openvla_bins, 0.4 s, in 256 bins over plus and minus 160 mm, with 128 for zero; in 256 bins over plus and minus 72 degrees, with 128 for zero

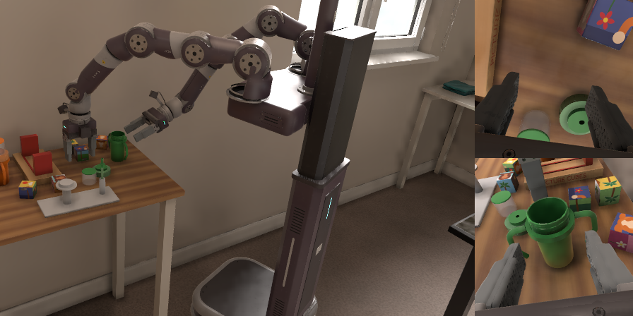R -373 -89 1669, -77 53 -36, -61 -42 67, 64. L -520 -12 1550, -13 89 44, 74 -21 64, 71. Base. Camera 804, 12 -89 -45

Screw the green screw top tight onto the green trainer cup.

131 125 128 128 128 128 174 167 125 122 125 152 140 192 128 128 128
